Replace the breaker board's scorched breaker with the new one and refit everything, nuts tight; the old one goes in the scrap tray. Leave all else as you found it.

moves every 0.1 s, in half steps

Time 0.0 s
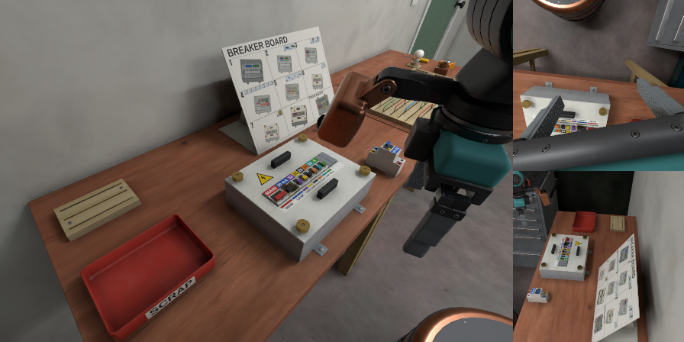C542 R554564300500600500457500410110

R502498499
B505500500
B517500500
B532500500
B545500500
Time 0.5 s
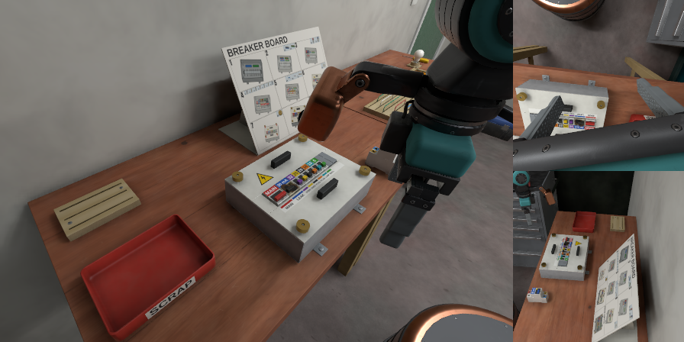C542 R546564304500600500457500410110

B553500500
B556500500
B552500501
B543500501
B529500500
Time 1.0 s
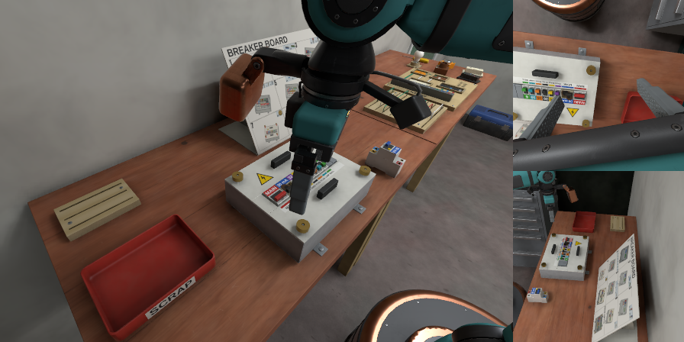C542 R522564315500600500457500410110

B513500500
hold
hold
hold
hold
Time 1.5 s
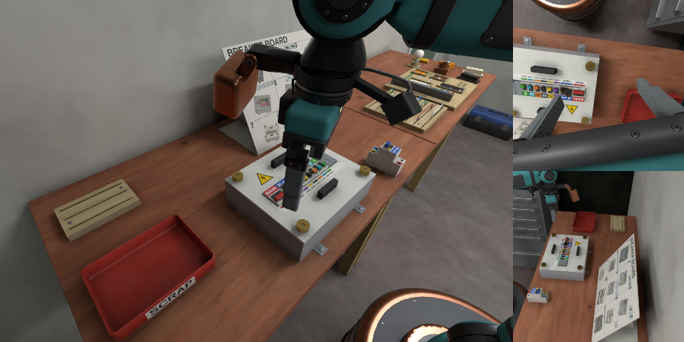C542 R521564316500600500457500410110

hold
hold
E500501
E505516
E513544
E524578
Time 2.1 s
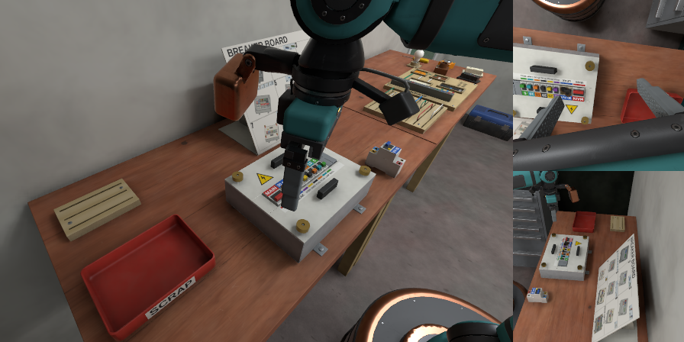C542 R520564316500600500457500410110

E533607
E538622
E537619
E530599
E520565
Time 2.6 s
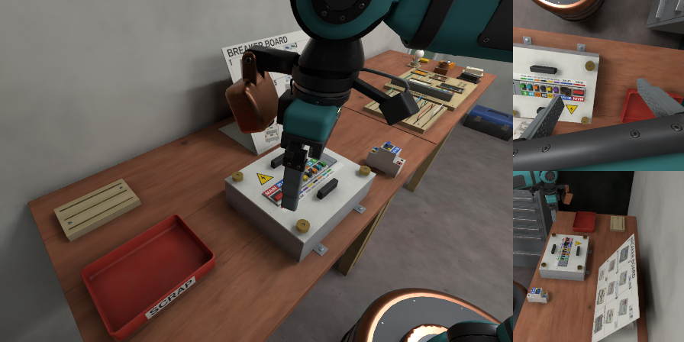C542 R520564316500600500457500410110

hold
hold
hold
hold
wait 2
R505514502500542500460
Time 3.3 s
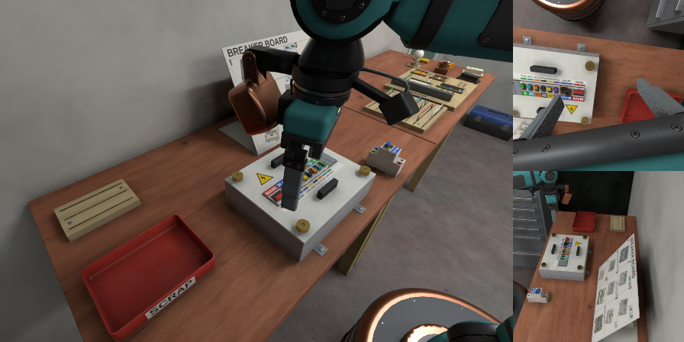C542 R520564316500600500457500410110

R508530503500586500460
R511542503500618500460
R512546503500626500460
R514548505500628500469
R513550505500628500500
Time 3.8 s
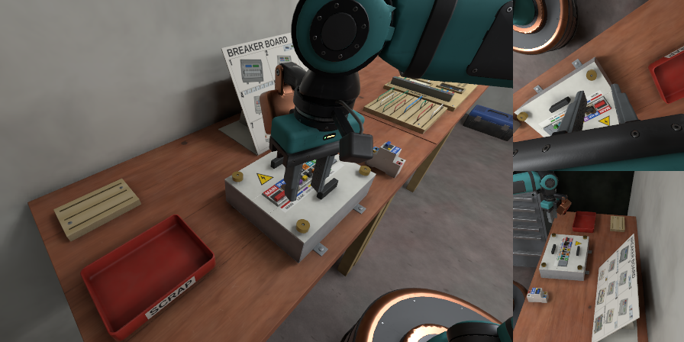C542 R522572316500600500410500457038

R513550505500628500500
R512550504500628500500
R512548506502628500500
R514550505500628500500
R513548505500628500500
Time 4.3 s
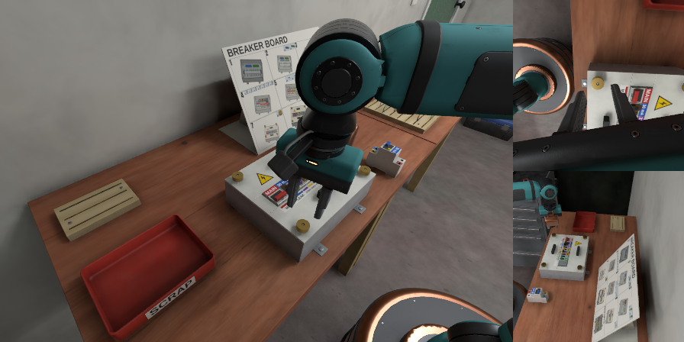C542 R525584318500600500419500558038

R512542504500622500500
R507528501500586500500
R504512500
R503502499500514500500
hold
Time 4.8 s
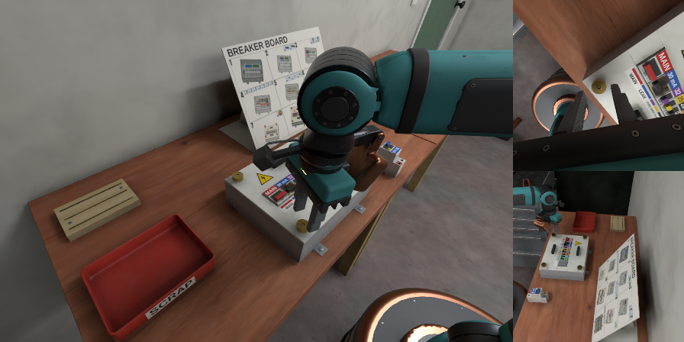C542 R526590318500600500463500593038

hold
R500512500
R499526502
R499534502
R500530500
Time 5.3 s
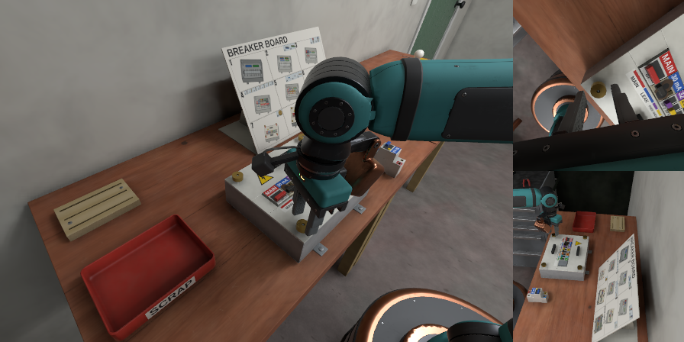C542 R525594318500600500463500593038

R501520498
R501512498
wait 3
R502498501
hold
hold
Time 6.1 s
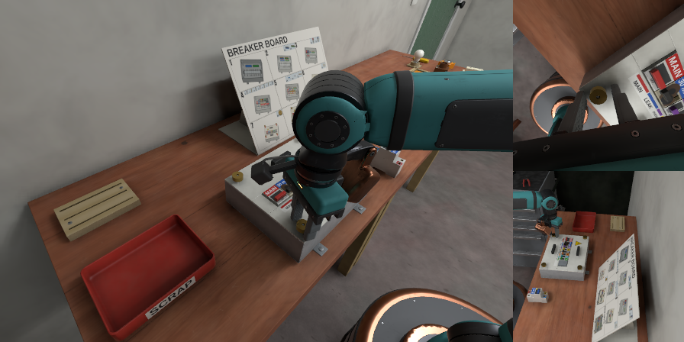C542 R525597318500600500463500593038

R504496500
hold
hold
hold
R502498501500500500462
hold
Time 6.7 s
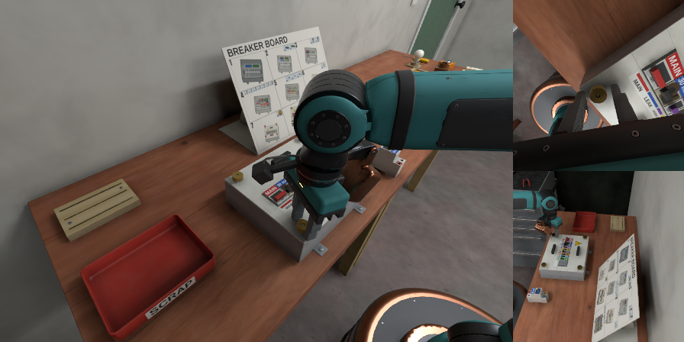C542 R526597319500600500463500593030

hold
hold
R502498501500498500500
R502498501500490500500
R502498501500478500500
R503498499500458500500
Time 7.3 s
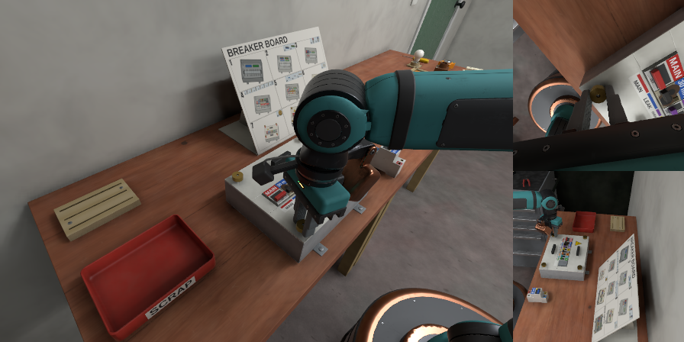C542 R526597318500600500459500591022

R501498498500438500500
R501498498500408500500
R501498498500384500500
R501498499500368500500
R502498499500362500500
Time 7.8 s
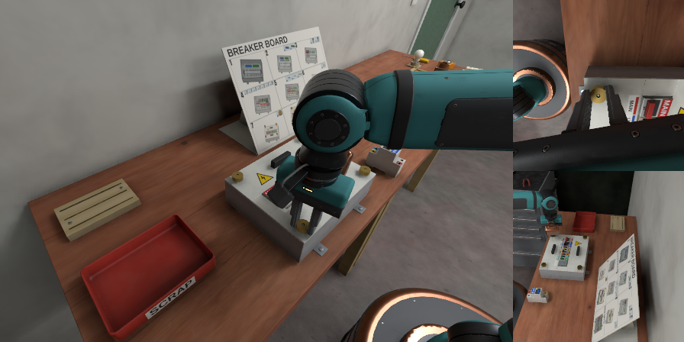C542 R526597319500600500415500553022

R502498499500360500500
R502498500500360500500
R504498498500362500500
R504498499500362500500
R503498499500362500500
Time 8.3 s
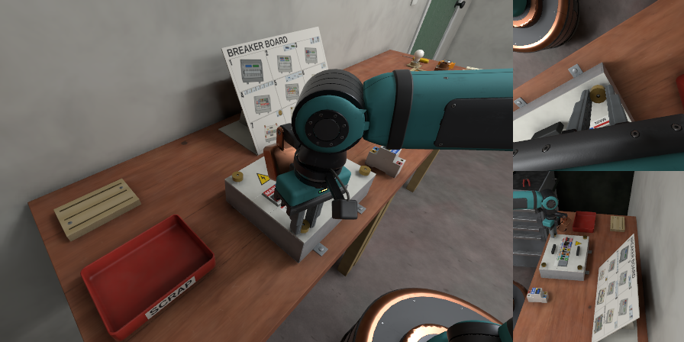C542 R525597319500600500417500445022

R504498498500368500510
R504498499500406500500
hold
hold
R502500499
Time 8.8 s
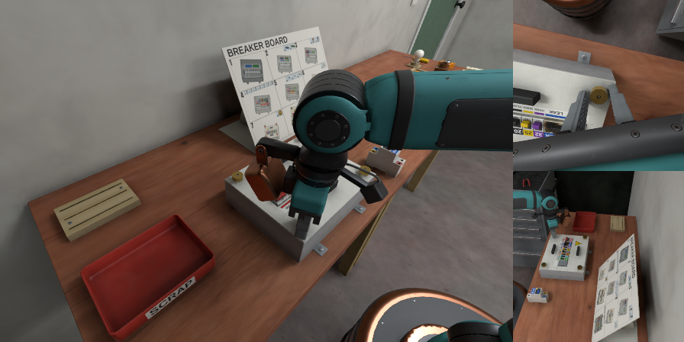C542 R526597318500600500465500406032

R508500493
R511500489
R507498489
R495498493
R485498499
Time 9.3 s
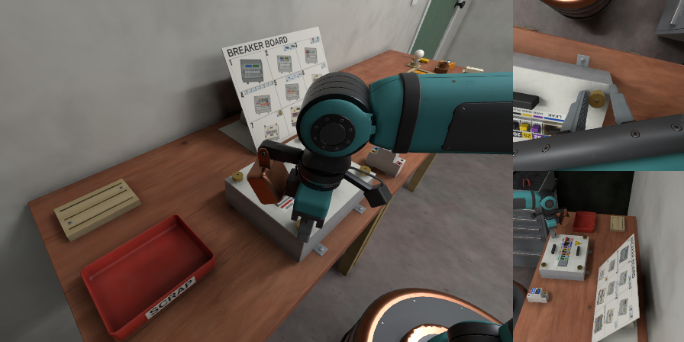C542 R526597317500600500464500407033

R476498505
R472498504
R468498501
R472498489
R479498478
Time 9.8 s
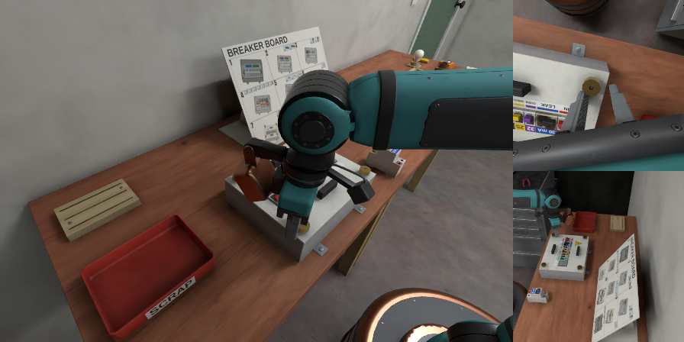C542 R521597318501600500464501407033

R486498469
R493500464498500501500
R504500466
R517500472
R528500479
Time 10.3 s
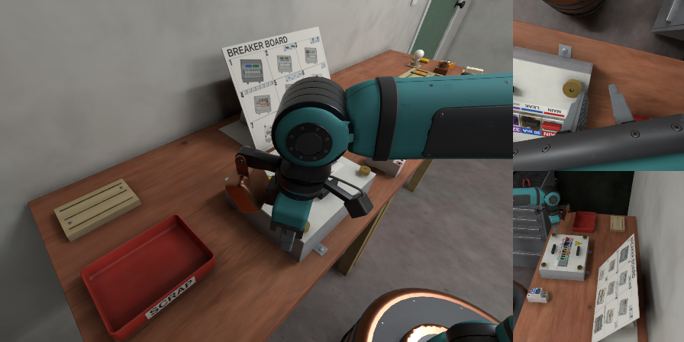C542 R519597312500600501465500406032

R535500485
R536500489
R535500491
R532500501
R531500510
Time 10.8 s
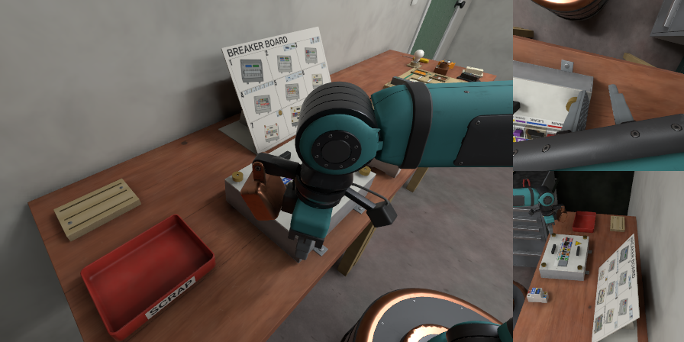C542 R525597309500600500465500406031

R527500522
R520500531
R511500534
R502500533
R487500528
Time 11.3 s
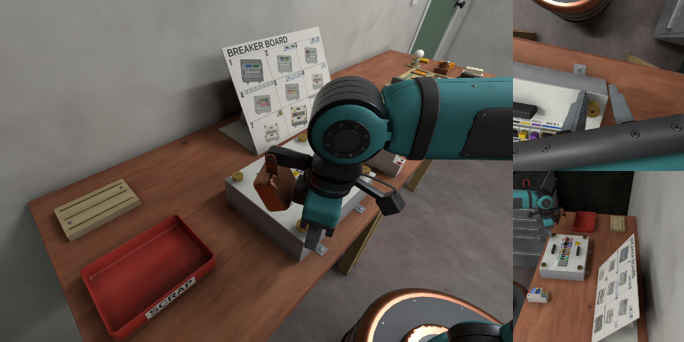C542 R529597314501600499464500407032

R476500522
R470500516
R469500510
R468498506
R469498503
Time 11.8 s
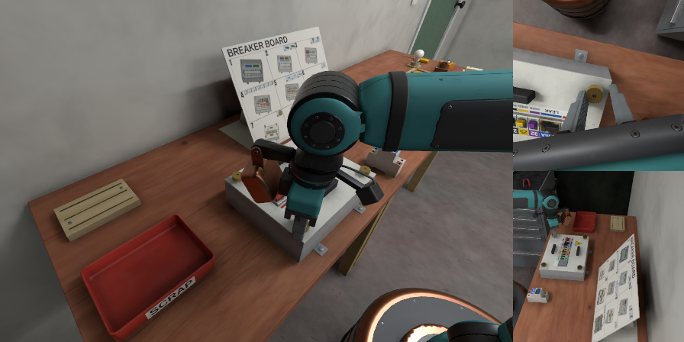C542 R524597318501600500465500406033

R473498491
R477498479
R484498468
R493498464
R505498466
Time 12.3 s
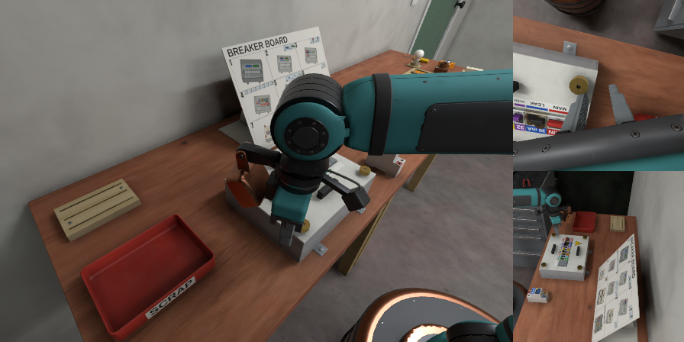C542 R519597315500600501465501406032

R516498473
R526498478
R532498484
R536500489
R535500491
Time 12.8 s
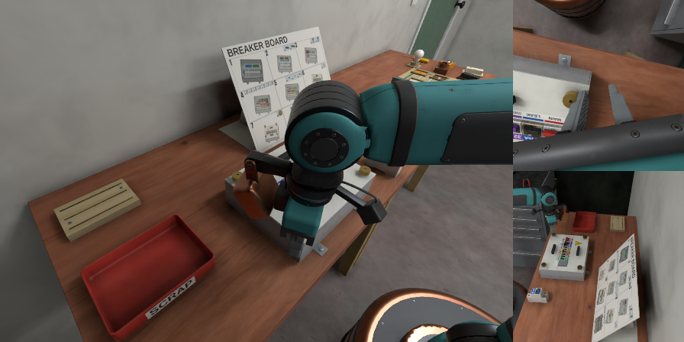C542 R522597309500600500465500406032

R534500500
R533500507
R528500519
R521500528
R511500534
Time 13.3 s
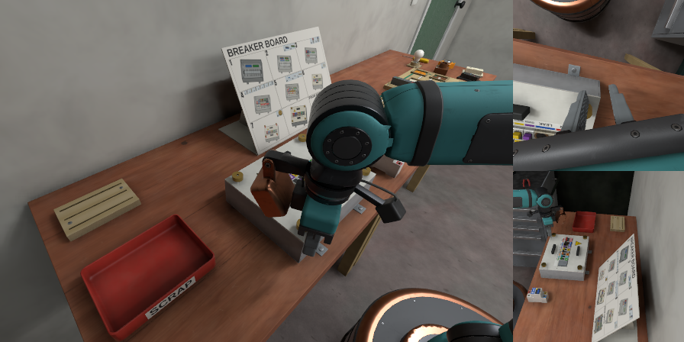C542 R528597311500600500465500406032

R504500533
R490498530
R477498524
R470498516
R471498509
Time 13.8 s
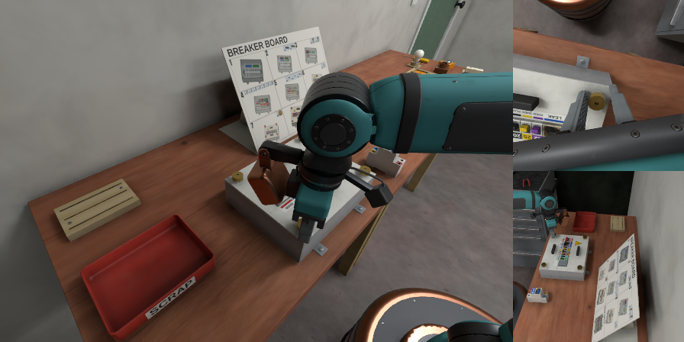C542 R526597317501600500464500407033

R482498509
R493498509
R505498507
R514498503
R515498499
